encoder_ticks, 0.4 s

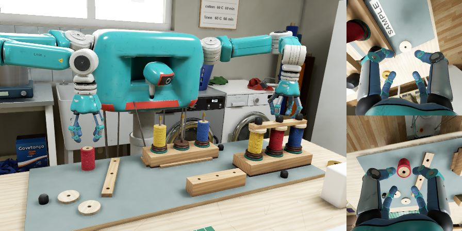R joints 64 76 -64 136 88 -85 37, 321 -275 122, 0 0 -100, 81 59 0, 50, tips 0 -32 123, 32 0 123, 0 32 123, -32 0 123. L joints 63 92 -63 116 -82 82 -120, 380 410 156, -1 -1 -100, -94 -35 1, 60, tips 0 37 123, 37 0 123, 0 -36 123, -37 0 123. Torso joints 486. Base. Camera 1123 -358 422, -88 39 -28, 39 92 5
2779,2912,1321,3591,3047,1077,2472,50,0,-32,123,32,0,123,0,32,123,-32,0,123,2770,3094,1328,3373,1113,2986,683,60,0,37,123,37,0,123,0,-36,123,-37,0,123,486,0,0,2048

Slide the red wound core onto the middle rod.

2769,2915,1316,3591,3034,1084,2468,50,0,-32,123,32,0,123,0,32,123,-32,0,123,2770,3094,1328,3373,1112,2986,684,60,0,36,124,36,0,123,0,-37,123,-37,0,123,486,0,0,2048
